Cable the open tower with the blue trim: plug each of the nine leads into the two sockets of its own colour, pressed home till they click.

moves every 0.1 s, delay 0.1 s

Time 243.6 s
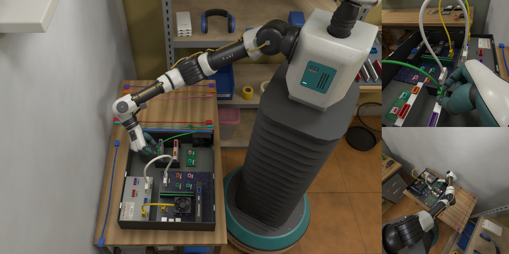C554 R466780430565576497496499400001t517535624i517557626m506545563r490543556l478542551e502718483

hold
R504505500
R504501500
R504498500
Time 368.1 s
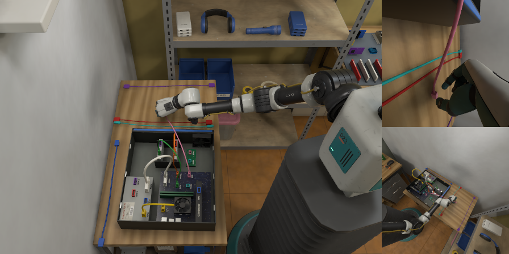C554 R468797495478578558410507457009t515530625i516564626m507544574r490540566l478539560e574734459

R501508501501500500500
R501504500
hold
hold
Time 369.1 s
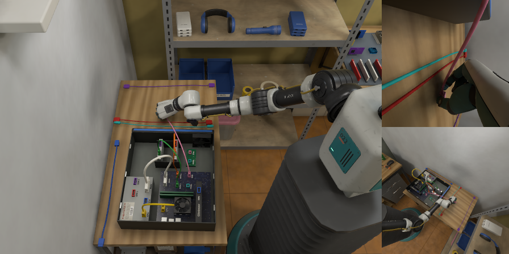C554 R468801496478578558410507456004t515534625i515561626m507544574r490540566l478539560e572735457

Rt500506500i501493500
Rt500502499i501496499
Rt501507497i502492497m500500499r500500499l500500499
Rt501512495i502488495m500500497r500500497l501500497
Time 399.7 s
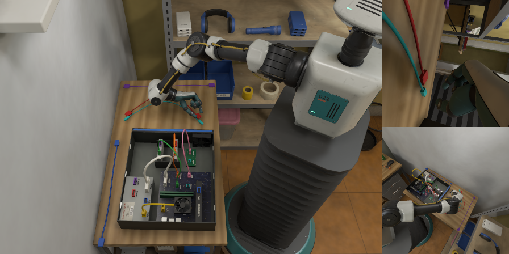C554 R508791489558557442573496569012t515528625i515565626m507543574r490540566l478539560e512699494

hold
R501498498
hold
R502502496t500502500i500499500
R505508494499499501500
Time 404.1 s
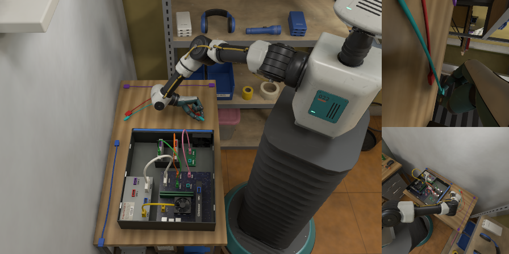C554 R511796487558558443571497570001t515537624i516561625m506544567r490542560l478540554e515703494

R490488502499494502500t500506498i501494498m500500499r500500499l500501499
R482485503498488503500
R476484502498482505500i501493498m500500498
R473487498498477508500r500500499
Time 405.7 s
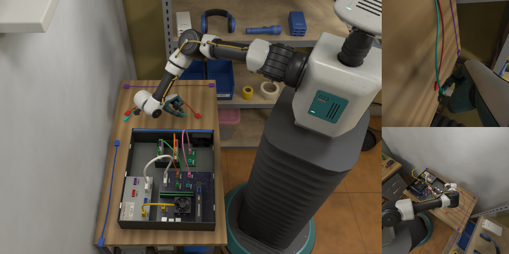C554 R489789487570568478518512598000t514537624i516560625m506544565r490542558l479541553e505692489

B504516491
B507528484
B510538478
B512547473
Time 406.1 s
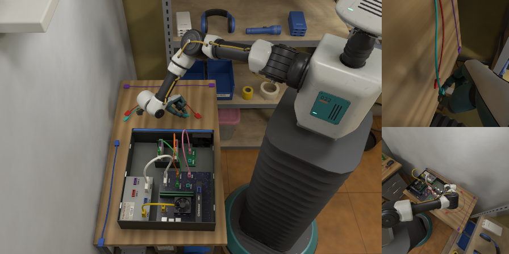C554 R494790486569568476521513597000t514537624i516560625m506544565r490542558l479541553e511691487

R503494498 B515556468
B516562464
B517565462
B518566461
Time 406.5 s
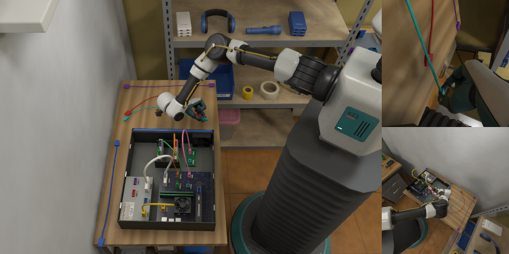C554 R518789479567568471529512595000t514537624i516560625m506544565r490542558l479541553e533691480

B519566462
B518565463
B516560465
R501498499 B514553469
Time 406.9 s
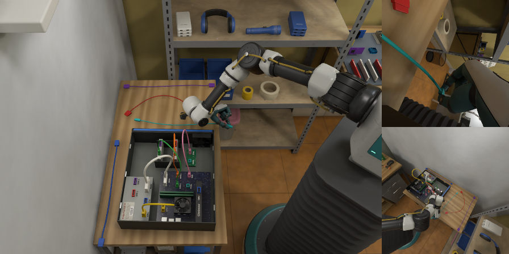C554 R545789469563568463539512591000t514537624i516560625m506544565r490542558l479541553e561692468

B512546473
R499500501 B509536479
B506524486
B503513492
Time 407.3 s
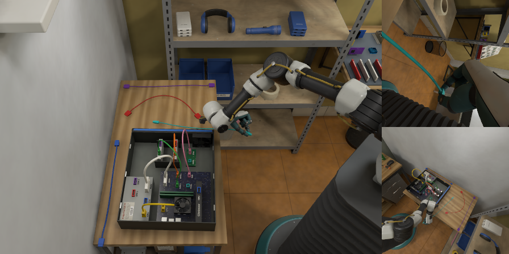C554 R564789460560569459546512588000t514537624i516560625m506544565r490542558l479541553e580693458

hold
hold
hold
hold
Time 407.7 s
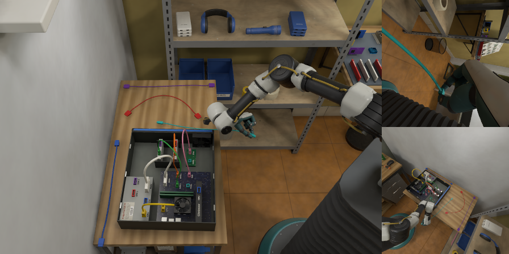C554 R566790459559568457548513587000t514537624i516560625m506544565r490542558l479541553e583693456

hold
hold
hold
hold
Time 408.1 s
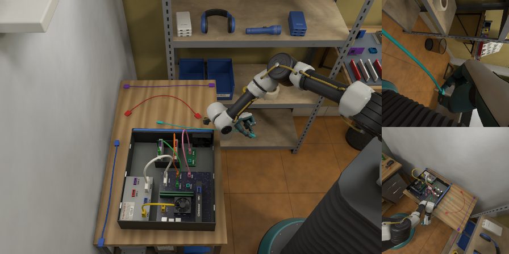C554 R566789459559568458548512587000t514537624i516560625m506544565r490542558l479541553e582692456

Rt500507498i501495499
hold
hold
R499497499500495500500
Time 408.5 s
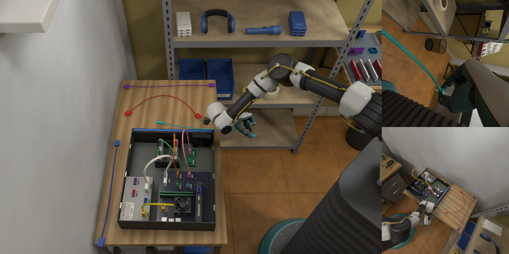C554 R566789459559568458548512587000t514538624i516561626m506544565r490542558l479541553e582692456

R496496500500490501500
R491496500500483501500
R486495501501478502500
R481494499501473502500t501506498i501493498
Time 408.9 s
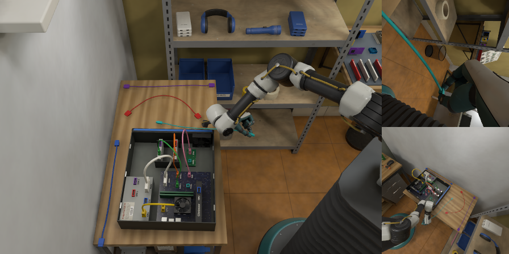C554 R564789460564569466536513593000t514538624i516561626m506544565r490542558l479541553e582692456

R477491497502471503500t501505498r500501499
R473489494502471504500t501506498
R470487491503471505500t501507497i501491497m500501499
R467484488504471506500t501509497i501490497m500501498r499501499l500501499
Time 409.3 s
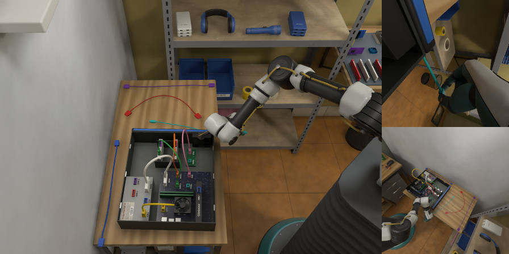C554 R555787460569572494497512599000t514538623i516561626m506544565r490542558l479541552e583695456

R465481484505471507500t501510497i501489497
R464477481506473509500t502512496i502488496r500500499
R465476476506476512500t502513495i502486495m500500499r500500499
R469478471505486518500
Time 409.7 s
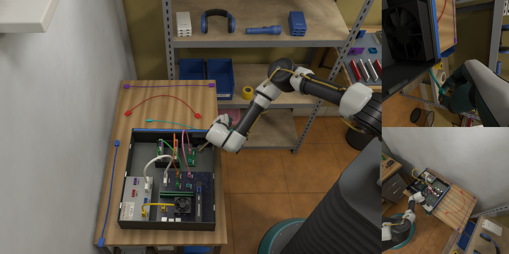C554 R540780456558577525457503590000t514538623i516560626m506545563r490543557l478542552e583697455

R473481467502497524500
R478484466498505527500
R481486467496509527500t502511496i502488496l500500499
R481489468493511527500t502510497i502489497
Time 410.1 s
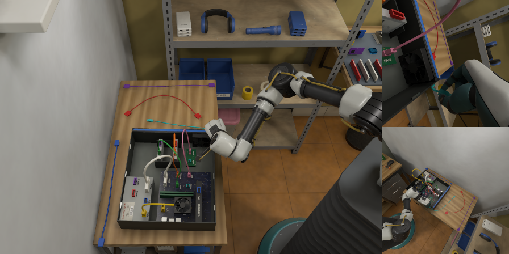C554 R528773443530590533450485586000t514538623i516560626m506545563r490543556l478542551e585702453

R481492468491513526500t502508497i502491497
R479499466488514524500t501505499i501494498
R479506464485514522500m500500501r500500501l501500501
R478508461484513520500t501507498i501492498
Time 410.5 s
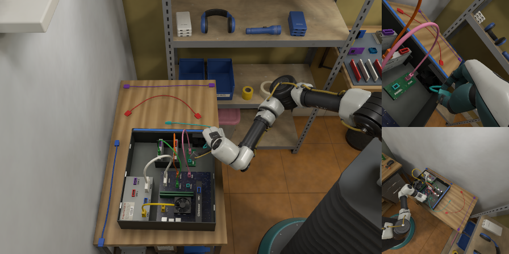C554 R518771430500598518473483595000t515538623i516560626m506545563r490543556l478542551e587715448

R479506459484513518500t501510497i501491497
R481504458485512516500t501511496i501489496r500500499
R484502462488510513500t501512496i502488496m500500499
R488500470491507510500t501513495i502487496l500500499
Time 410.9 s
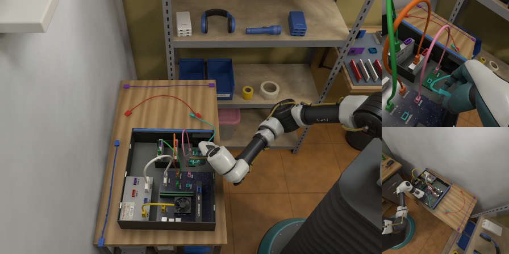C554 R509774413476597498494500600000t515538624i516560625m506545564r490543557l479542551e589729434

R492499478493505507500t501511496i502489497
R497499489t501510497i502490497
R499498496t500505498i501494498
Rm500500501r500500501l500500501
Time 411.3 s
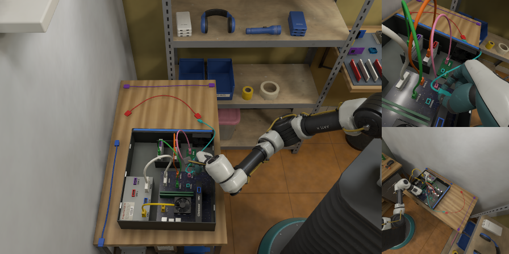C554 R505774403466593491501510599000t515538623i516560626m506545563r490543556l478542551e589735425

Rm500500502
Rl501499502
hold
R501499500
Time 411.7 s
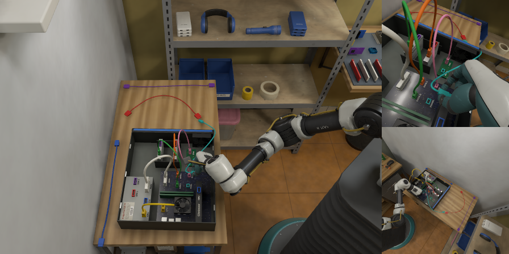C554 R505774403466593491501510599000t514537623i516560625m506545564r490543557l478542552e589735425

R501500500
hold
hold
hold
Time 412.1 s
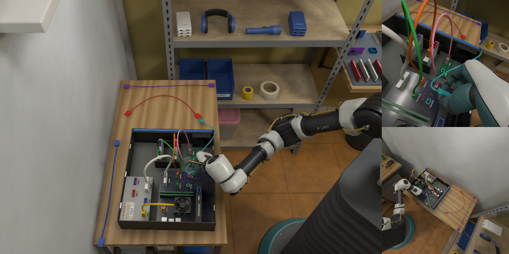C554 R505775403466593491501510599000t514537623i516560625m506545564r490543557l479541553e589735425

hold
R509502501500501507500
R517505503500502515500
R522506505500502518500m500499501r500500501
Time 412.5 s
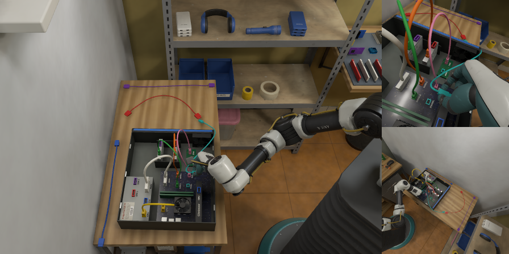C554 R506775404460591491501510599000t514537623i516560625m506545564r490543557l479541553e591735426

R521505505500502519500
R520506504501502518500
R519507504501502518500
R520507504500502519500
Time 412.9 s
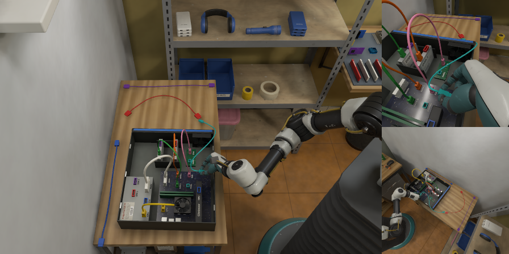C554 R514778406438578493501510599000t514538623i516560625m507544565r490543558l479541553e604738432

R519506504500502518500
R515504502500501511500
R510501500
R506498498500499496500
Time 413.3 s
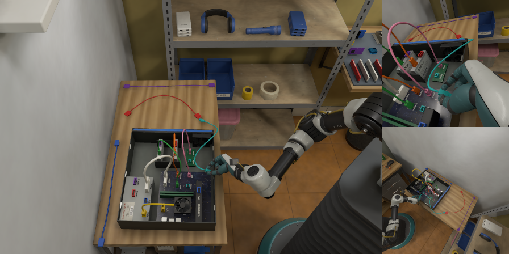C554 R520780408423564494501511599000t514538623i516560625m507544565r490543558l479541553e617741434

R503496498500499491500
R501494499500499489500
R501494499500499488500
R502494499500499488500
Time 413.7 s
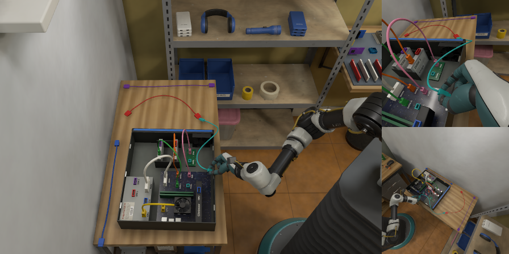C554 R522779408431572493501511599000t514538623i516560625m507544565r490543558l479541553e615739436

R503494498500499488500
R503495499500499489500
R502496499500499489500
R502496499500499488500
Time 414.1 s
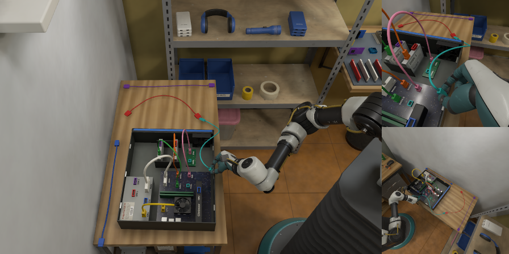C554 R523778408444583492501511599000t514538623i516560625m507544565r490543558l479541553e609735439

R503496498500499488500
R503497499500499488500
R503497499500499489500
R501497499500499493500t501502500i500496499
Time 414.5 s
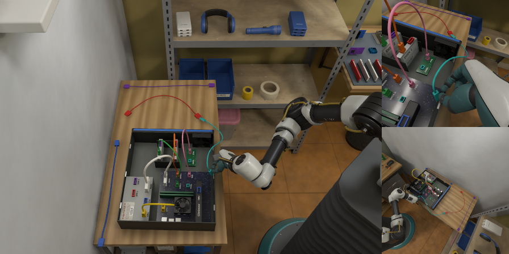C554 R525777408459591491502510599000t515542622i516556624m507544565r490543558l479541553e603731441

Rt501501500i500497499m500501500r500500499
Rt501498502i500500501m500500509r500498508l500498507
Rt500499502
hold
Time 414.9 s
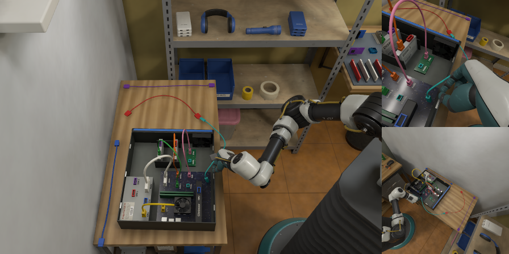C554 R525777408463592491502510599000t515541623i516555625m507544570r490541562l479539557e600730442

Rt500499501i500501501
R498497497499501501500t500489500i499508500
R494495495497502503500i499508500
R489493492495503506500t500492500
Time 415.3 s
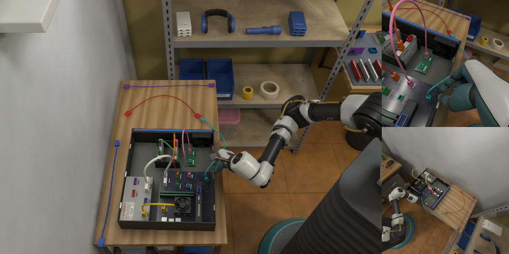C554 R524776407462592490502512599002t515535625i516560625m507544574r490541566l479539560e600730441

R486491490494504508500
R487491490494503507500
R489492491494503506500
R493494494496502504500
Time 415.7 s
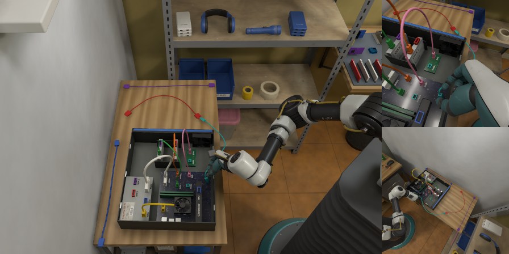C554 R519774404453587485505520598009t515530625i515563625m507544574r490541566l479539560e598729441

hold
hold
hold
B498500501
B487499504
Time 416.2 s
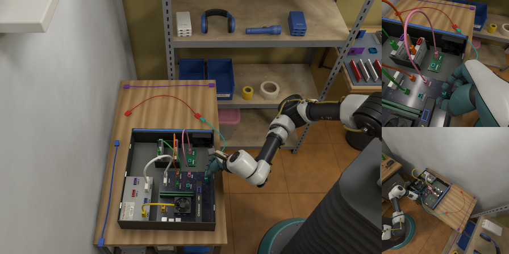C554 R517773403451585483506523597009t515530625i515563625m507544574r490541566l479539560e597728441

B472498509
B461498512
B460498512
B470498509
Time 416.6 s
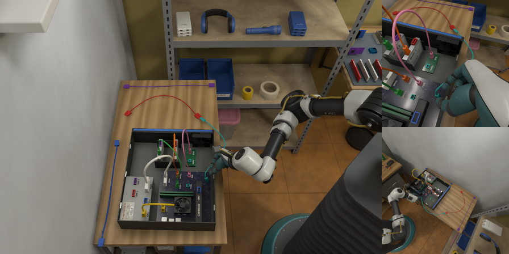C554 R524773407451585482504523597009t515530625i515563625m507544574r490541566l479539560e601727447

R499499497
hold
hold
hold
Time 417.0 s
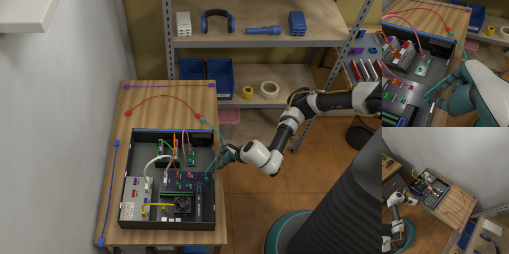C554 R527773410451585481503523597009t515530625i515563625m507544574r490541566l479539560e606730450

hold
hold
hold
hold
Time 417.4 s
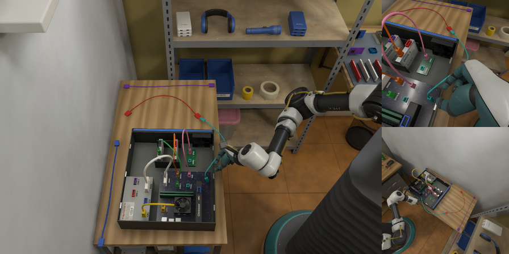C554 R527773410451585481503523597009t515530625i515563625m507544574r490541566l479539560e605728451

hold
hold
R497499497502496498500
R496499496503492495500
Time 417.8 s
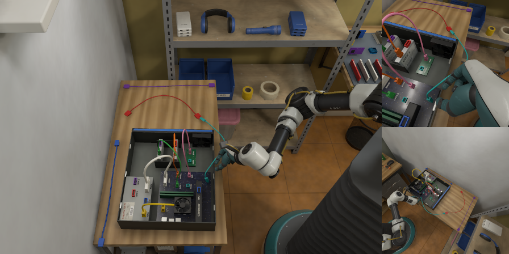C554 R527773410452585481502523597009t515530625i515563625m507544574r490541566l479539560e605728451

R493499495505487492500
R491500494507483490500
R489499493508479488500
R489499493508477487500
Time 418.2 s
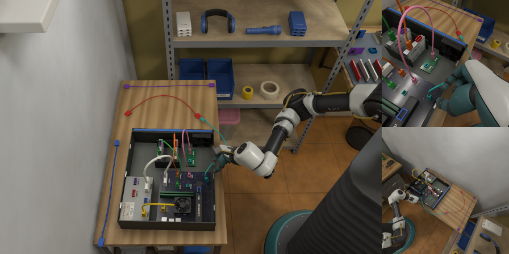C554 R525773408466592480485516598009t515530625i515563625m507544574r490541566l479539560e603729449

R488498494508475488500
R489498495507474489500
R490499497504473491500
R491500498501472494500
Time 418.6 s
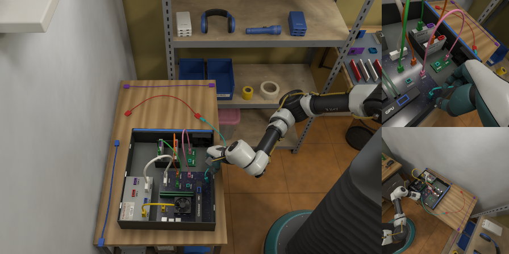C554 R521773406489598482454511588009t515530625i515563625m507544574r490541566l479539560e599727447

R494500497500471495500
R496500495499471494500
R495501494498472492500
R493501495497473489500
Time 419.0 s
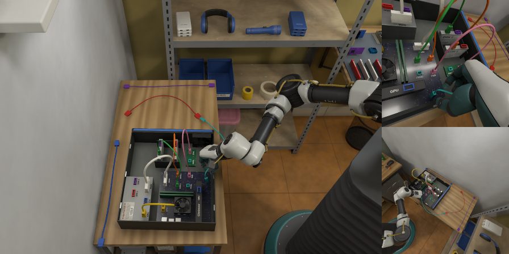C554 R518774405506598481424517562009t515530625i515564625m507544574r490541566l479539560e594716455

R491499496495475488500
R490497497494476489500
R492502499492478491500
R495509502490480493500
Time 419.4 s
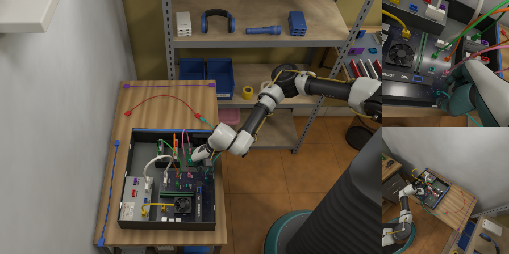C554 R516774404529594480411534530009t515530625i515564625m507544574r490541566l479539560e587705457

R498515505489484495500
R500516506490487497500
R501514506492491499500
R501510504494494500500
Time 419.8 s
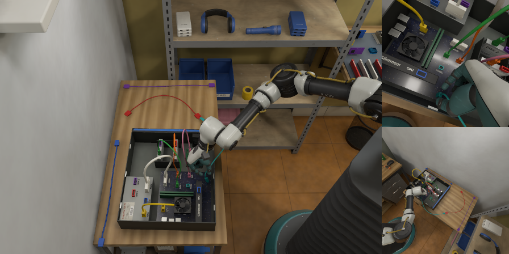C554 R515781406540588474410543505009t515530625i515564625m507544574r490541566l479539560e586704456

R501505502
hold
hold
R503506501
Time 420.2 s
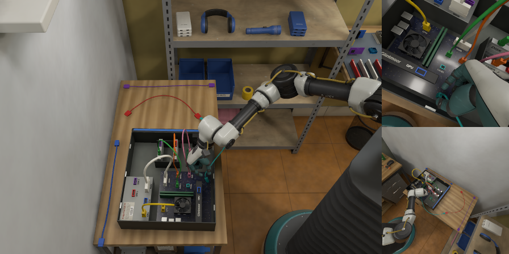C554 R515783406541587472410543500009t515530625i515564625m507544574r490541566l479539560e587705456

R504514502
R505519501
R504517499
R503515499
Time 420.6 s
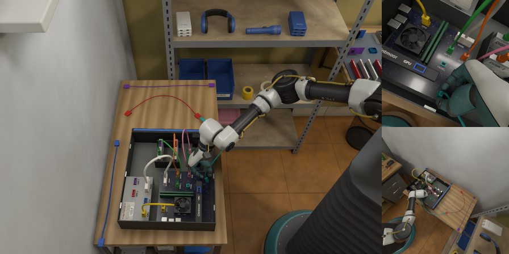C554 R516789407541587472410543500009t515530625i515564625m507544574r490541566l479539560e589710455

R502511499
R502508499
R502505499
hold
